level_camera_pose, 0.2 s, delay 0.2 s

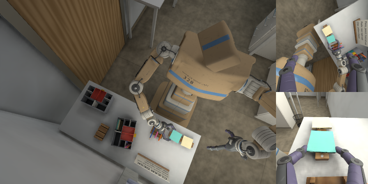R 261 1289 68, 71 58 -40, -49 0 -87, 70, tips 0 -45 146, 0 41 146. L 446 932 22, -20 96 21, -79 -3 -61, 126, tips 0 75 146, 0 -74 147. Base. Camera 1316, 0 95 30, 100 0 0
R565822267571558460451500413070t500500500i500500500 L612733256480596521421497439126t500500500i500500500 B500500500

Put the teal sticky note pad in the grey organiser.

R559810270568561458455490411055t500525496i500465492
